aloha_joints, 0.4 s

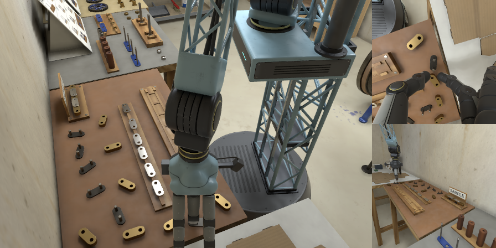R joints -56 40 7 108 -6 29 -21, 369 578 68, 1 7 -100, 6 100 7, 16, tips 0 -21 176, 30 122 160, 0 18 178, -30 119 162. Torso joints 537. Camera 404 949 672, -4 -74 -67, -100 6 -1
[-0.977, 0.704, 0.117, 1.876, -0.097, 0.505, -0.367, 0.10, 0.000, -0.021, 0.176, 0.030, 0.122, 0.160, 0.000, 0.018, 0.178, -0.030, 0.119, 0.162, 0.537]

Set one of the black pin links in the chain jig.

[-0.978, 0.719, 0.115, 1.874, -0.100, 0.492, -0.366, 0.10, 0.000, -0.021, 0.176, 0.030, 0.126, 0.156, 0.000, 0.019, 0.179, -0.030, 0.125, 0.157, 0.537]
